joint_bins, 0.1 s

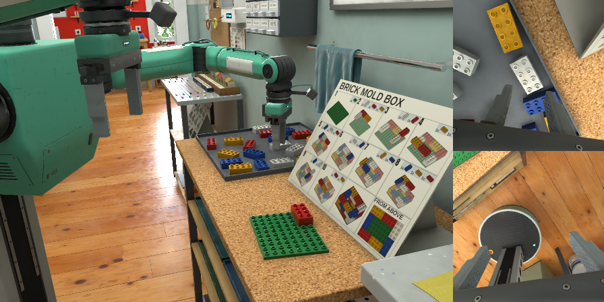R joints 128 58 -93 128 -56 100 -108, 381 -240 306, 0 0 -100, 0 -100 0, 110. L joints 90 56 -92 102 90 -89 32, 586 322 82, 0 0 -100, -23 -97 0, 44. Torso joints 541. Base. Camera 649 -786 451, -18 92 -33, 98 18 -5

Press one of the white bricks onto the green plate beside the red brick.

128 128 128 128 128 128 128 255 127 135 129 124 127 127 132 103 128 128 128 128
